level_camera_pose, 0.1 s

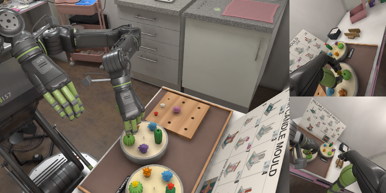R -237 426 473, 0 100 0, 79 0 -61, 96, tips 15 -12 123, 21 106 124, 4 106 125, -13 107 122, -28 104 102. L -89 609 533, 0 100 0, -40 0 92, 14, tips 16 -32 124, 24 -62 125, 7 -61 124, -10 -42 57, -22 -41 52. Camera 738, -4 66 75, 100 6 0
R441607368500600500579500439096t500500500i500500500m500500500r500500500l500500500 L478652383500600500460500592014t500500500i500500500m500500500r500500500l500500500

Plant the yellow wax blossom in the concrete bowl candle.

L477652382499600499460501592000t501495499i499502500m500501500
